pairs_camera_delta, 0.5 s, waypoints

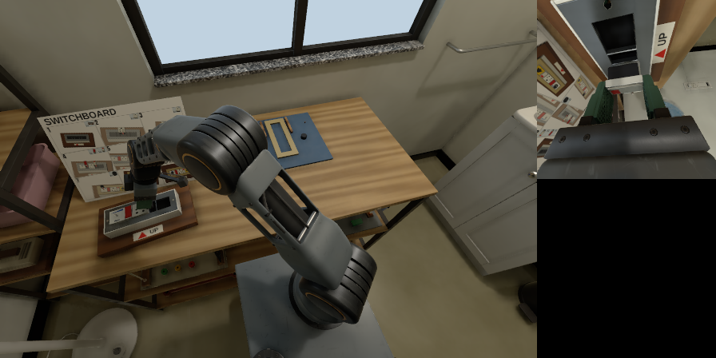R -378 57 676, -40 65 65, 37 76 -53, 44. Base. Camera 713, 0 -57 -82

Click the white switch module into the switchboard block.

position x=+0 y=+8 z=+11 rotation rx=+0.0 ry=-0.6 rz=-0.5 grip=-8 | base forward=+0 left=+0 turn_left=-0.1
